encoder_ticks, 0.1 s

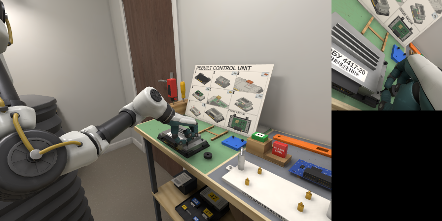R joints -14 34 109 -3 -65 42, 384 -453 46, 1 -20 -98, 88 -46 10, 0, tips 17 35 106, 19 54 108, 6 44 68, -10 41 61, -22 40 55. Torso joints 442. Base. Camera -78 -693 356, 78 54 -32, 55 -83 -9
1892,2430,3285,2011,1313,2530,0,17,35,106,19,54,108,6,44,68,-10,41,61,-22,40,55,442,0,0,2048

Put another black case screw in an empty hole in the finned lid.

1893,2430,3282,2012,1315,2528,0,17,36,105,19,52,106,6,44,69,-10,41,61,-21,40,55,442,0,0,2048
